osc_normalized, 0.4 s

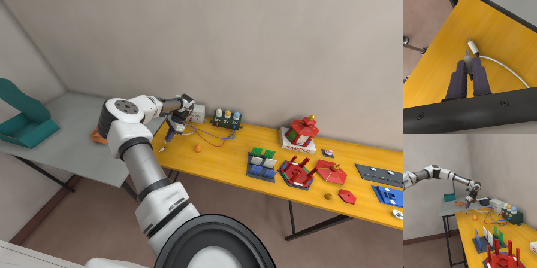R 714 295 76, -37 40 -84, 75 67 -1, 10. Camera 249 16 654, 67 14 -72, 20 -98 0

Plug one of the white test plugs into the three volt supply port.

[0.197, 0.013, 0.078, -0.024, 0.033, -0.751, 0.99]
